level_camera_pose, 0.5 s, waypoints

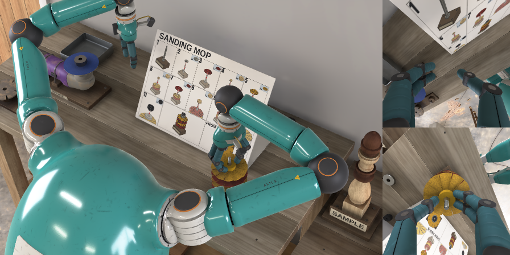R 62 1312 1133, 2 100 0, -90 2 -43, 26, tips 0 -22 145, 12 21 146, -12 21 146. L -223 1240 1499, 0 100 0, 26 0 -96, 42, tips 0 30 145, 12 -29 146, -12 -29 147. Base. Camera 1468, -2 72 69, 100 3 0
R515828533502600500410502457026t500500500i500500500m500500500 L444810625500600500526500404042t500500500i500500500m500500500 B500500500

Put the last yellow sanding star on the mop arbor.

R515827533502600500410502457038t500491500i500509500m500509500
